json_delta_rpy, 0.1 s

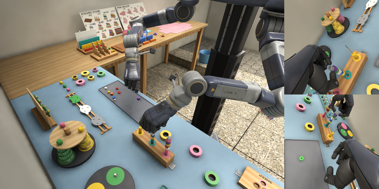R 472 -163 943, 2 2 -100, 63 78 3, 11, tips 17 28 106, 18 65 108, 7 43 74, -10 40 66, -21 39 60. L 585 71 941, 2 -1 -100, -87 50 -2, 9, tips 17 -30 106, 18 -65 108, 6 -43 74, -10 -40 66, -21 -39 59. Base. Camera 907 356 1444, -53 -58 -62, -74 67 0

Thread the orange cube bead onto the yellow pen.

{"left": {"position": {"x": -0.5, "y": 0.4, "z": -0.1}, "rotation": {"roll": -0.1, "pitch": 0.0, "yaw": 10.7}, "grip": 0.09}}
